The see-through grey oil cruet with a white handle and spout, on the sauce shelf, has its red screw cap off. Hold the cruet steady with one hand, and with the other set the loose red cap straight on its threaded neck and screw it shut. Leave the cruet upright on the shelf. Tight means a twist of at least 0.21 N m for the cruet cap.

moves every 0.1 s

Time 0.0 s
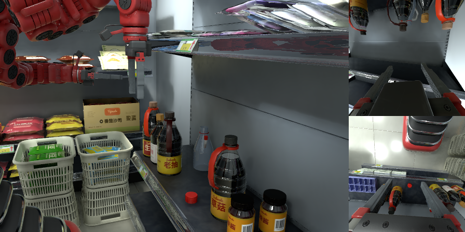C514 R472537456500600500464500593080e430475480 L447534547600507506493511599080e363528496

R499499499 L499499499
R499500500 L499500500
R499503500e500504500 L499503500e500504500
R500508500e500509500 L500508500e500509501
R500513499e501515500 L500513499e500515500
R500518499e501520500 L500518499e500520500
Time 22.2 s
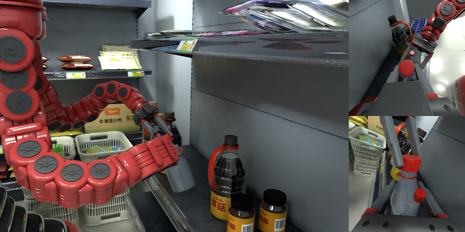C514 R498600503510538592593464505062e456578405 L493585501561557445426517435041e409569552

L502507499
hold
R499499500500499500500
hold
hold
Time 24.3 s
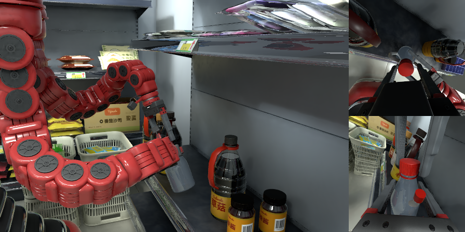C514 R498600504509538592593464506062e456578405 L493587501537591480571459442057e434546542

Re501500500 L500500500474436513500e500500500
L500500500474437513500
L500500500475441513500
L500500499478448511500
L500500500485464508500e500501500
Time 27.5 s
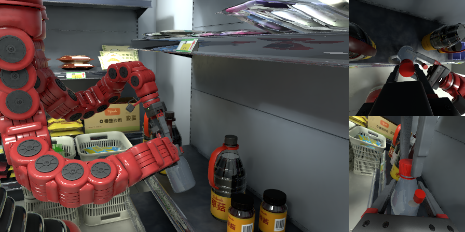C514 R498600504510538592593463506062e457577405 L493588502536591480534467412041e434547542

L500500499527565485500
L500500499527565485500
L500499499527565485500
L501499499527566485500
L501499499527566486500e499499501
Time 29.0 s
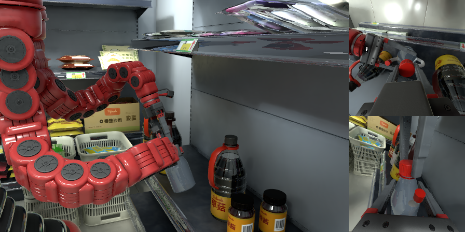C514 R498600503510538592593464505061e456577405 L494588502537591481463533587041e433546542

L499499499520551489500
L499498499514536492500
R499499500 L499498500508520496500
hold
hold
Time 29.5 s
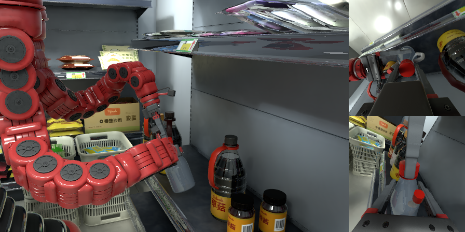C514 R498600504511537592593463504061e456578405 L494588502537591481503520598041e433546542

hold
L499499500501501499505
hold
hold
R499499500499498500500 L500498500500502500500
hold
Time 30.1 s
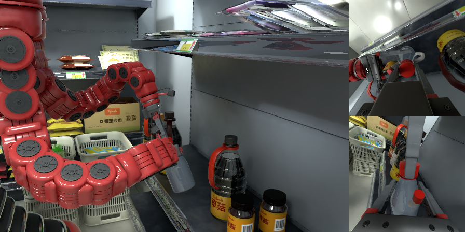C514 R498600504510537592593463505061e456578405 L494588502537591481503520598041e433546542

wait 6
L499498500
hold
hold
R499499500 L499498500501501499518
hold
hold
L499498500
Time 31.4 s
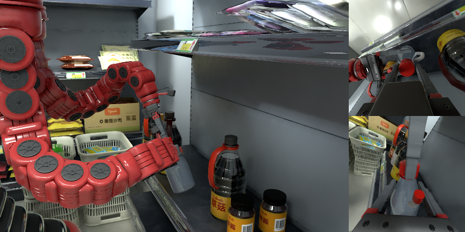C514 R497600504509538592593463506061e456578405 L494588502537591481503519598056e433546542

hold
hold
hold
R500499500500501500500
hold
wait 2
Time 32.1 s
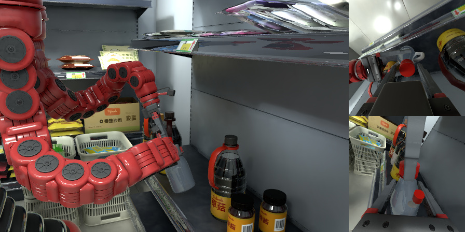C514 R498600504509538592593464506061e457577405 L493588502537591481504519598059e433546542

L496491502500500500503
L491483503500500500508
L479476504e493484513
R501498500 L469476505500500500504e485480518
R510497505502502502500 L462482504e478479521
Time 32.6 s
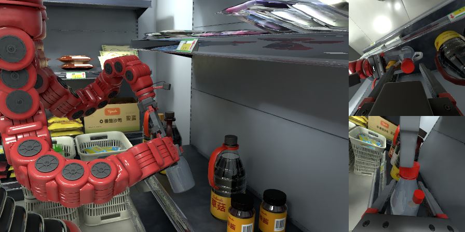C514 R498600504509538592593464506061e457577405 L488582503538591481504519598070e431542546

R522497512503503504500e506504508 L463489503e477482520
R535497522505506506500e520509529 L474496501e484489513
R543496531506507508500
R544495541507508509500
R541497545506509509500
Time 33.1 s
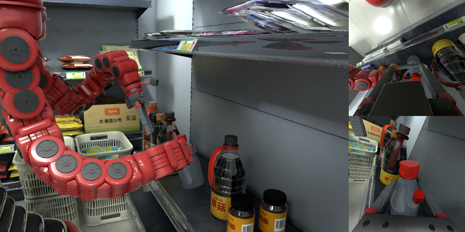C514 R511599513511532594596473498061e465581417 L479579503538591481504519598070e425537551

R536497549505510509500
R532498551505510509500
R528498555505509509500
R525499556506509508500 L499499500
R523499557505509508500
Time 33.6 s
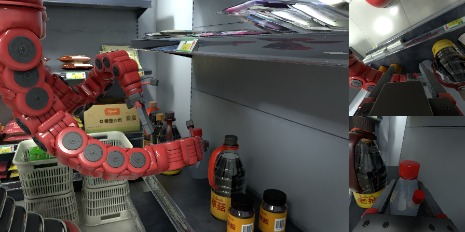C514 R525599535517525595598487486061e472581441 L479579503537591481504519598070e425537551

R520499558505509508500
R517501558505508508500
R515503554504508508500
R511506539
R506508522500504503500
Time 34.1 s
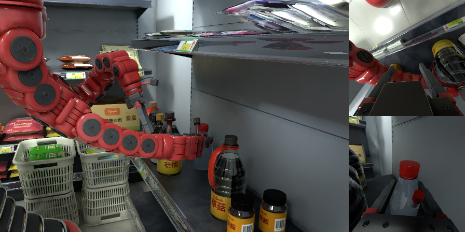C514 R532600558524519595597500476061e475576465 L479579504537591481504519598070e425537551

R503508508
R500506503
R501502501
hold
R500499500
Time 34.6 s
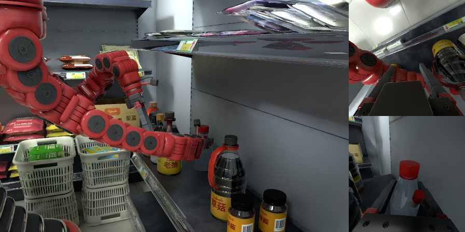C514 R533603560525520595597500474061e476575469 L479579504537591481504519598070e425537551

hold
hold
R499499499500500500519
hold
hold
hold
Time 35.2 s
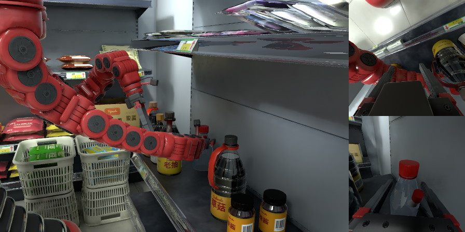C514 R533603560526520595597500474080e476575468 L479579503537591481504519598070e425537551

R499498498
R498499490
R495499479
R492498464
R487498453
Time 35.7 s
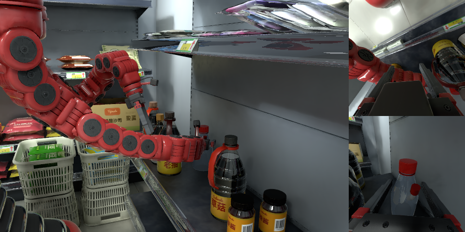C514 R532603555526521594596500474080e474578463 L479579504537591481504519598070e425537551

R485498443
R482500438
R483500441
R485500450
R491500468
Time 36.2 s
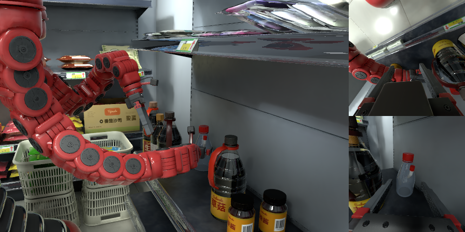C514 R525603532526522594596500473080e467586438 L479579503537591481504519598070e425537551

R495498484
hold
hold
hold
hold
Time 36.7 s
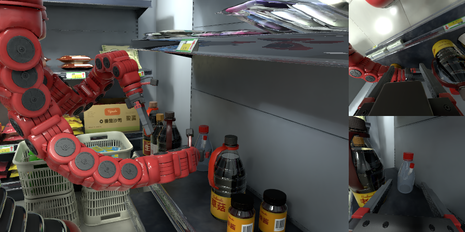C514 R524603528526520595597500474080e466587434 L479579503537591481504519598070e425537551

hold
R500499500
R500499499
hold
hold
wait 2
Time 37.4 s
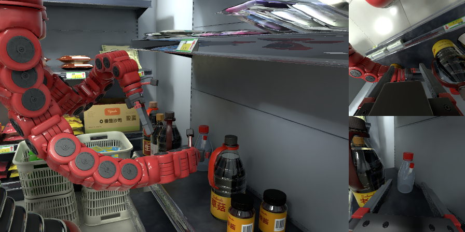C514 R524603527526520595597500474080e466587434 L479579503537591481504519598070e425537551

hold
hold
hold
hold
hold
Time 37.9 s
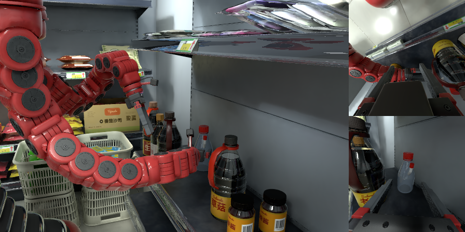C514 R524603528526520595597500474080e466587434 L479579503537591481504519598070e425537551

done
